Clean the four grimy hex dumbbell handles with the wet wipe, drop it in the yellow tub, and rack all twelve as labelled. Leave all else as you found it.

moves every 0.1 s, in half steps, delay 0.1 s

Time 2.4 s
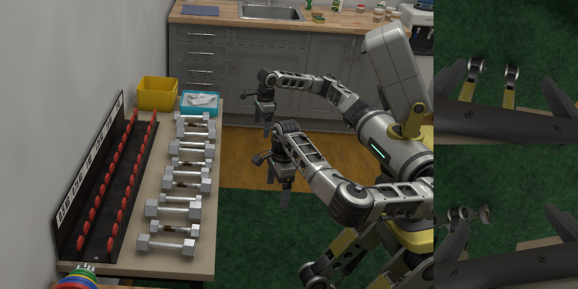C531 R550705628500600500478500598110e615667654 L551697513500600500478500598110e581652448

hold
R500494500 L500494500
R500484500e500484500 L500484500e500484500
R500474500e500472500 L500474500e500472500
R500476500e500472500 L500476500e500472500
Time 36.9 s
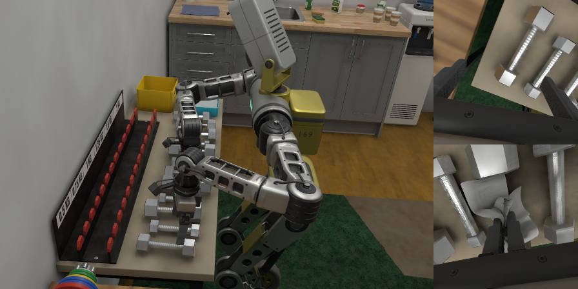C531 R482723558500600500506500600007e477671630 L479703478486599497482500598110e553655451

R482504503
R539504501e500498496
R571504498
R569504499
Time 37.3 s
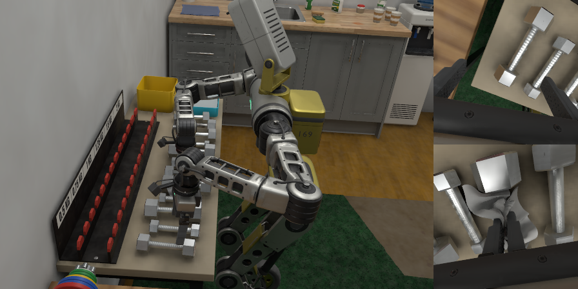C531 R482723558500600500506500600007e477670631 L479703478486599497482500598110e553654451

R516504502
R458504504
R427504507
R431504507
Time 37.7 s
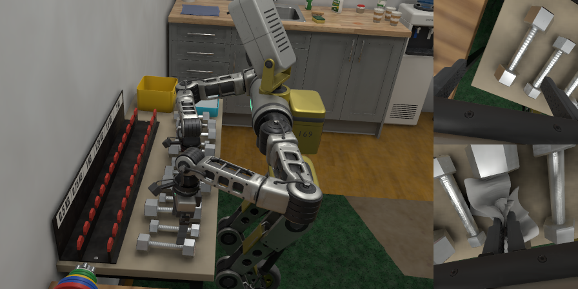C531 R482723558500600500506500600007e477671630 L479703478486599497482500598110e553654451

R482504503
R539504501
R571504498
R567504500e501500491
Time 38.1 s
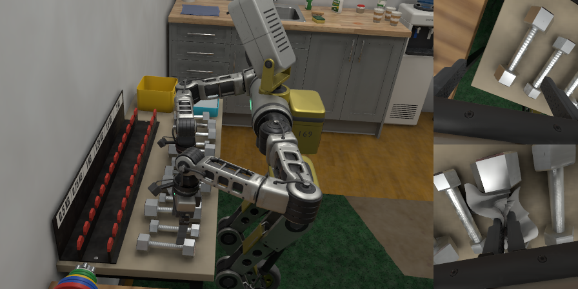C531 R482723558500600499506501600007e477671631 L479703478486599497482500598110e553654451

R516504502e499496498
R458504504
R427504507
R427500507
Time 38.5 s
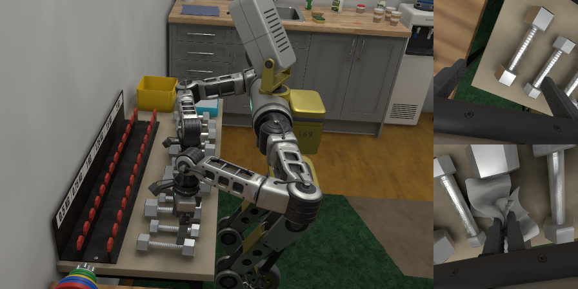C531 R482723558500600500506500600007e477670630 L479703478486599497482500598110e553654451

R455486506
R487464505
R506438515
R516426532500498500500
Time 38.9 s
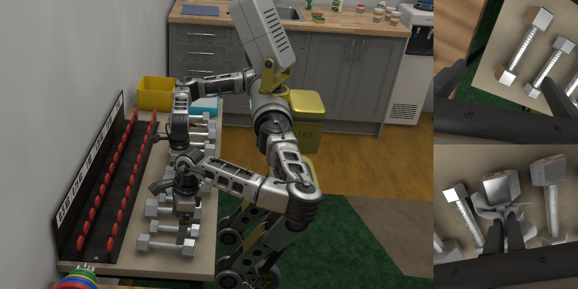C531 R475718560500600500506500600007e476668631 L479703478486599497482500598110e553654451

R524446562500494500500
R528474582500492500500e501488580
R523494575500492500500e505496574
R515500552e506498550
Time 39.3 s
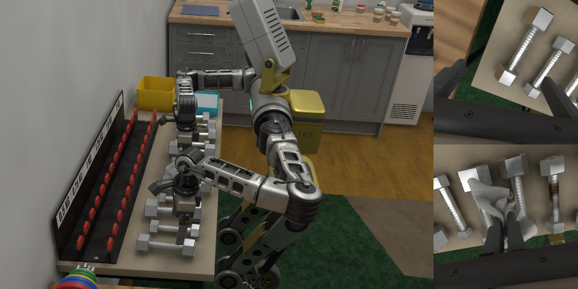C531 R480708573500600499502501600007e476663642 L479703478486599497482500598110e553654451

R508502525502498499500
R501500508
hold
R500500500
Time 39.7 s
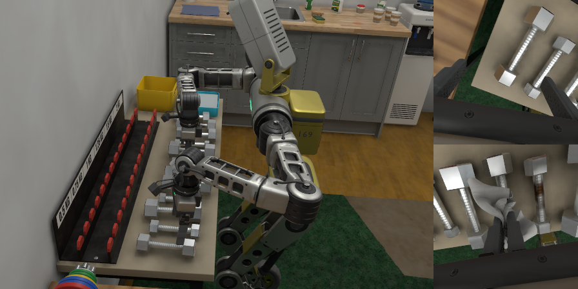C531 R481708578500600500500500600007e476663649 L479703478486599497482500598110e553655451

hold
hold
hold
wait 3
R495502515
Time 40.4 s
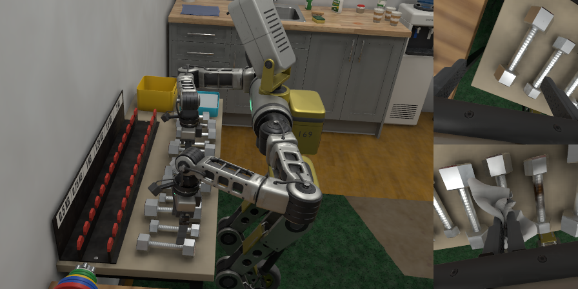C531 R481708578500600500500500600007e476663649 L479703478486599497482500598110e553655451

R492506534
R487510556
R483516568
R483536563
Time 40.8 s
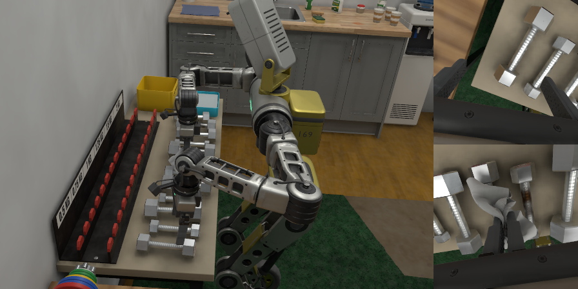C531 R479710586500600500500500600007e478664656 L479703478486599497482500598110e553655451

R488554549
R494556526
R499548509
R501538502
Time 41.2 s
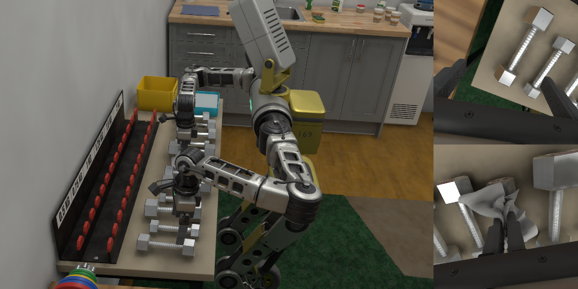C531 R477720595500600500500500600007e482669666 L479703478486599497482500598110e553655451

R504528500
R528514499
R554504499
R572504502
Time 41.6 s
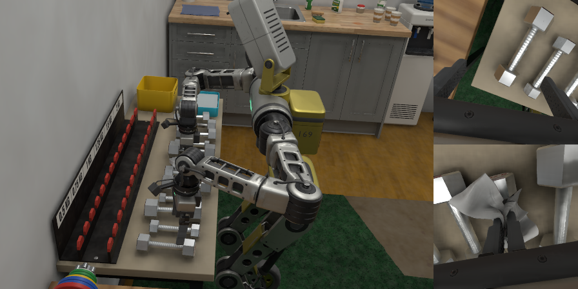C531 R481725594500600500500500600007e483672667 L479703477486599497482500598110e553655451

R568504502
R516504502
R460504502e498488501
R427504502
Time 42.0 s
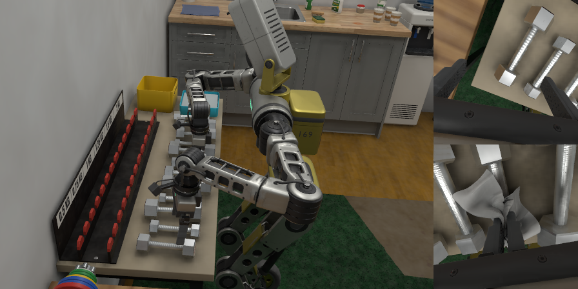C531 R488725594499600500500500600007e484674666 L479703477486599497482500598110e553655451

R432504503
R484504503
R540504503
R572504502
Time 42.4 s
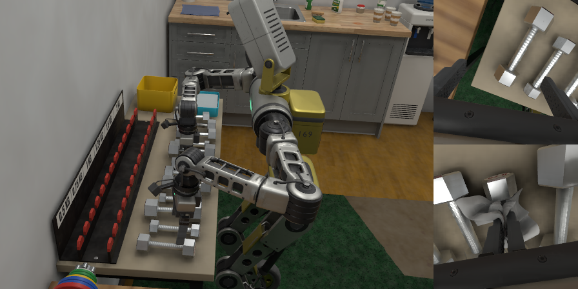C531 R480725594500600500500500600007e483672667 L479703478486599497482500598110e553654451

R569504504
R517504504
R460504502
R427504502
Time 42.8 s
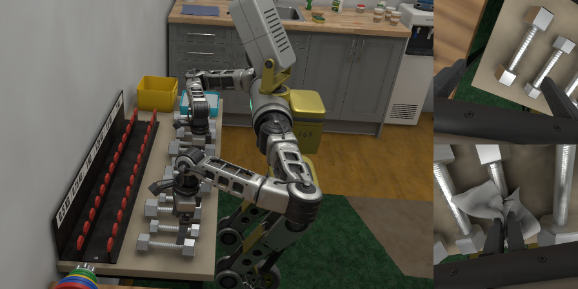C531 R488725595499600500500500600007e484673667 L479703477486599497482500598110e553654451

R432504503
R484504503
R540504503e501500502
R572504502
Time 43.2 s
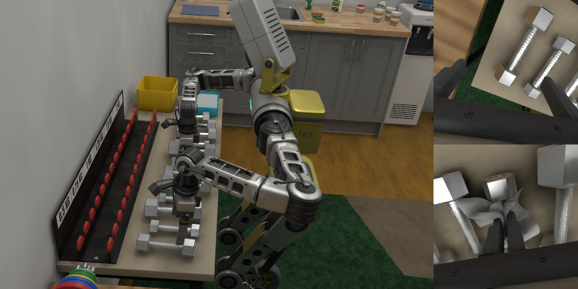C531 R480725594500600500500500600007e483672667 L479703478486599497482500598110e553654451

R569504504
R516504502
R460504502
R427504502
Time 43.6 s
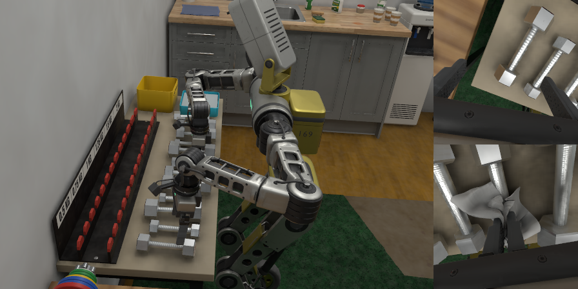C531 R488725594499600500500500600007e483673667 L479703478486599497482500598110e553654451

R427502502
R453490502
R484474503
R503450503
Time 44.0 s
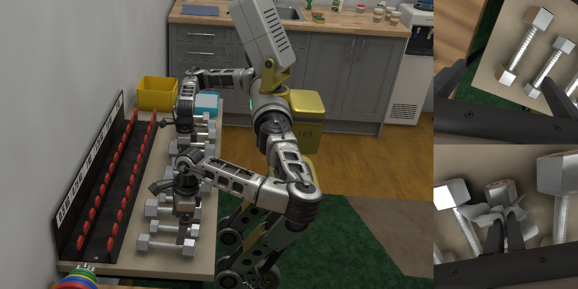C531 R476723595500600500500500600007e483672667 L479703478486599497482500598110e553654451

R508434508
R508436525
R507450543
R506472545e519478546
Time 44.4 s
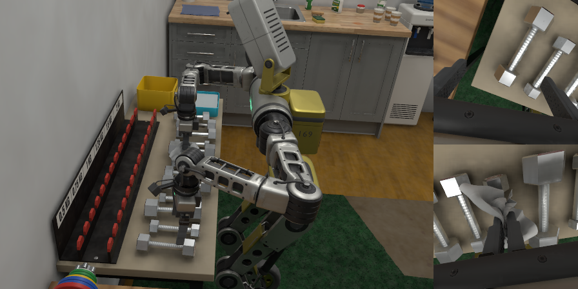C531 R478711598500600500500500600007e483666669 L479703477486599497482500598110e553654451

R505490537
R502498521
hold
hold
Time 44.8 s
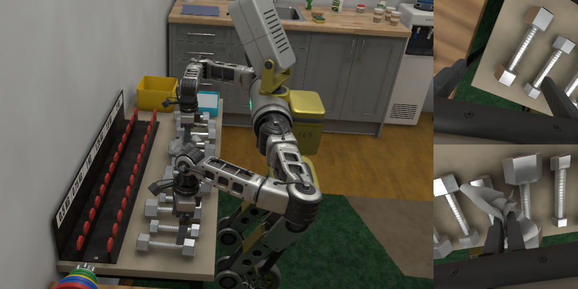C531 R479708605500600500500500600007e486663676 L479703478486599497482500598110e553655451

hold
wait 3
R500500515
R501500534500502500500
R504500557
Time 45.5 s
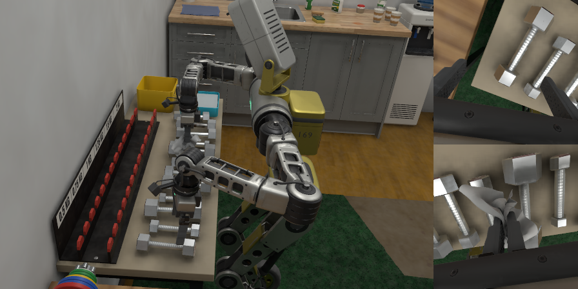C531 R479708606500600500500500600007e487663677 L479703477486599497482500598110e553655451

R504500576500502500500
R506500591500504500500
R506500597500504500500
R505500600500504500500
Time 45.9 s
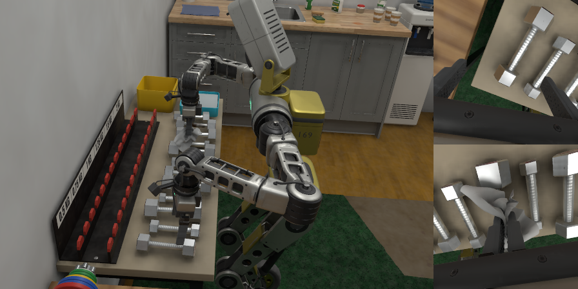C531 R480708621500600500502500600007e498663690 L479703478486599497482500598110e553655451

R505500600502504499500
R506500593502504499500
R505500585500504500500
R504500566
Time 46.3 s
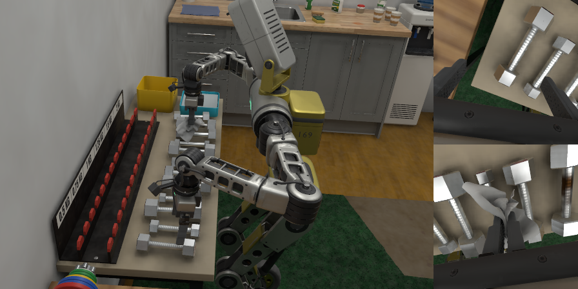C531 R481708642500600500505500600007e517661704 L479703478486599497482500598110e553655451

R502500545502502499500
R500500522
hold
hold
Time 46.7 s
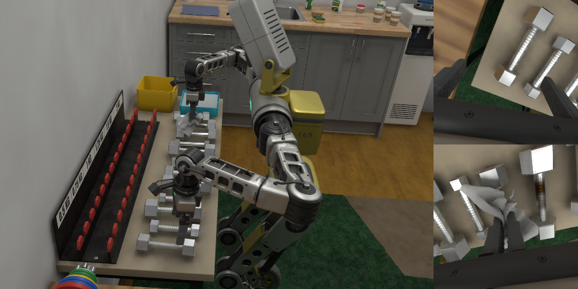C531 R482708652500600500507500600007e527660708 L479703478486599497482500598110e553655451

hold
hold
hold
hold
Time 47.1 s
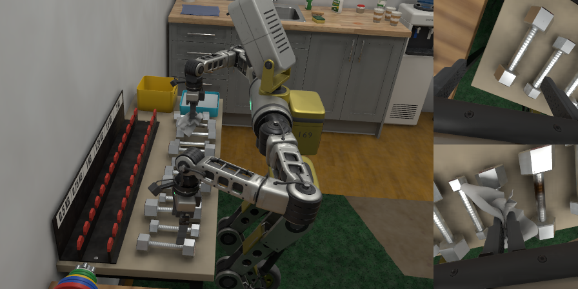C531 R482708652500600500507500600007e527660708 L479703478486599497482500598110e553655451

hold
R495502515
R492502534
R487504557
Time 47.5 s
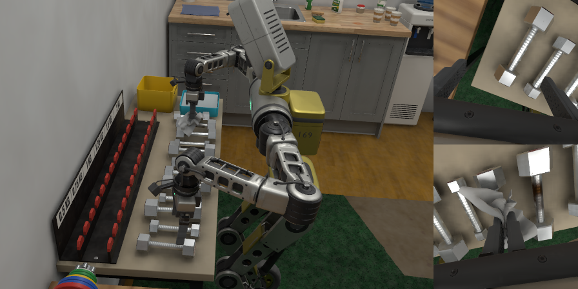C531 R481709654500600500507500600007e528660708 L479703477486599497482500598110e553655451

R484508570
R484530565
R489550550
R495554528
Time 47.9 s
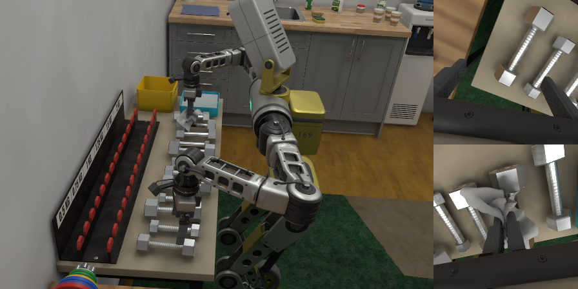C531 R478713667500600500507500600007e535659710 L479703478486599497482500598110e553655451

R498548510
R500538500
R506526498
R527514497
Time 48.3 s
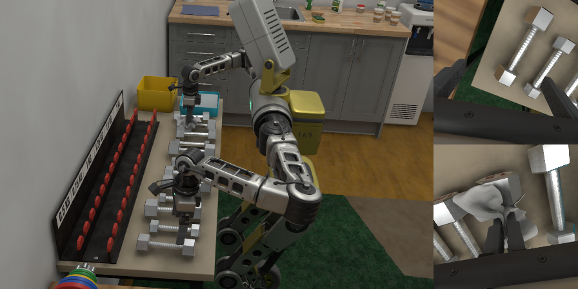C531 R478723669500600500507500600007e537660710 L479703478486599497482500598110e553655451

R553504497
R573504498
R568504497
R518504501499500498500
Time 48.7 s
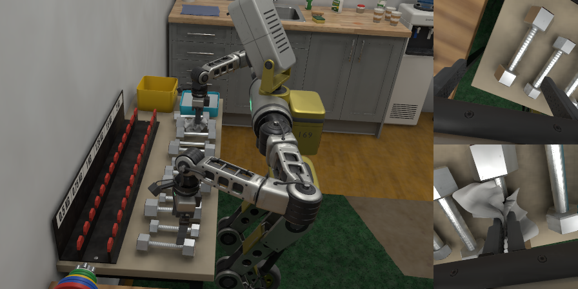C531 R489723669499600500507500600007e544658711 L479703477486599497482500598110e553655451

R460504504
R427504507e439516495
R433504506e440512493
R486504502
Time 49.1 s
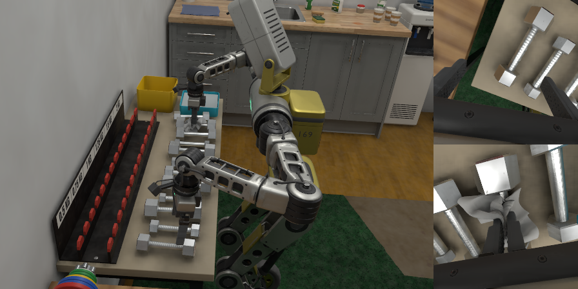C531 R481723669500600500507500600007e541659711 L479703477486599497482500598110e553655451

R541504500
R573504498
R571504498
R518504501
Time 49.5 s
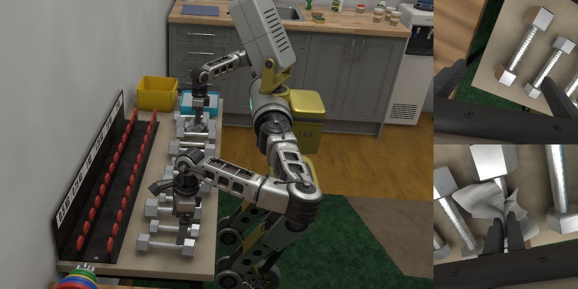C531 R489723669500600500507500600007e544657711 L479703477486599497482500598110e553654451

R460504504
R426504505
R432504505
R484504503
